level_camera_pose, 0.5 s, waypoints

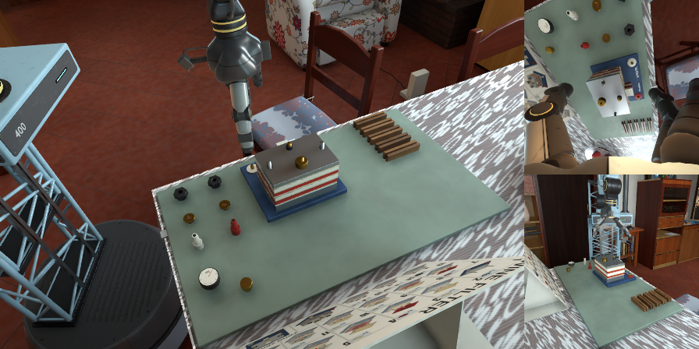R -75 461 597, 3 100 -8, -5 9 100, 136, tips 0 -81 176, 30 124 157, 0 78 178, -30 124 157. Base. Camera 709, -7 73 68, 100 9 0
R481615399503600492495509600136t500500500i500500500m500500500r500500500 B500500500

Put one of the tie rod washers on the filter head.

R477614397502600493579503561104t500513499m500479500
